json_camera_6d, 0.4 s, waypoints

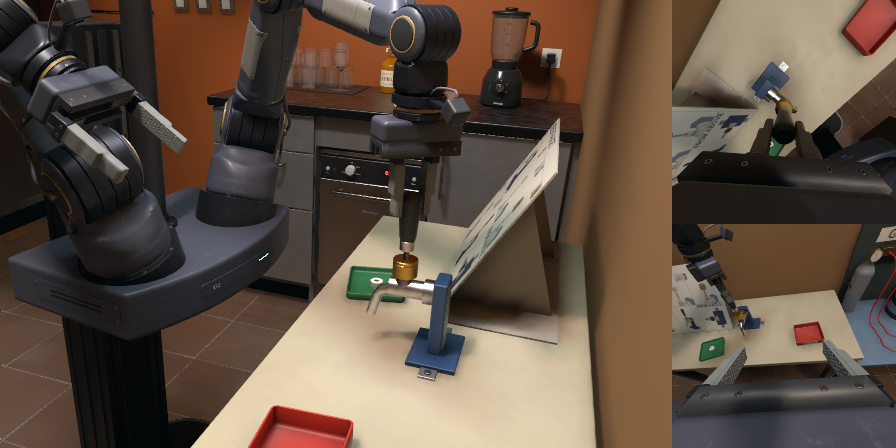R -216 -80 699, 76 65 0, -31 37 -88, 110. L 101 -25 828, -3 93 36, -96 7 -29, 30. Base. Camera 491, 3 -93 -36
{"right": {"position": [-0.216, -0.080, 0.699], "rotation": [0.570, -0.667, -0.479, -0.309, 0.367, -0.878], "gripper": 0.110}, "left": {"position": [0.101, -0.025, 0.828], "rotation": [0.295, 0.353, -0.888, -0.955, 0.075, -0.287], "gripper": 0.030}, "base": [0.000, 0.000, 0.000]}

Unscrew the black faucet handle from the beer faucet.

{"right": {"position": [-0.216, -0.080, 0.699], "rotation": [0.570, -0.668, -0.478, -0.309, 0.366, -0.878], "gripper": 0.110}, "left": {"position": [0.101, -0.024, 0.827], "rotation": [0.300, 0.355, -0.886, -0.953, 0.077, -0.292], "gripper": 0.041}, "base": [0.000, 0.000, 0.000]}
